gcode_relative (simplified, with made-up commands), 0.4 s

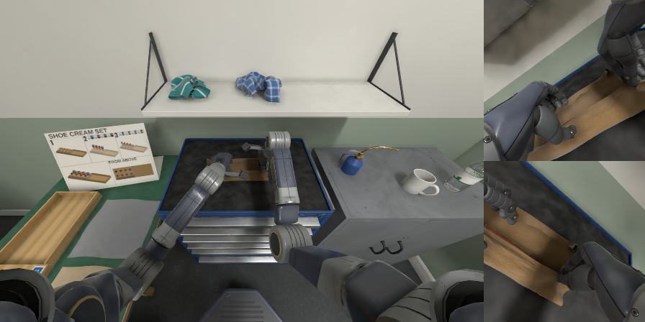R 606 -88 990, -18 4 -98, 98 5 -17, 0, tips 15 42 125, 17 53 126, 5 43 123, -13 47 122, -28 49 109. L 597 58 1006, 37 -11 -92, -93 3 -37, 44, tips 15 -17 124, 21 -76 125, 4 -77 126, -13 -77 122, -28 -79 109. Base. Head 0 46. Camera 115 1 1549, 70 0 -72, 0 -100 0

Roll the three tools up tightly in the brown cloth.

T2 G91 G1 X0.0 Y0.0 Z0.0 A0.0 B0.0 C0.0 S44.1
T2 M100 (thumb) -0.6 -0.5 1.0
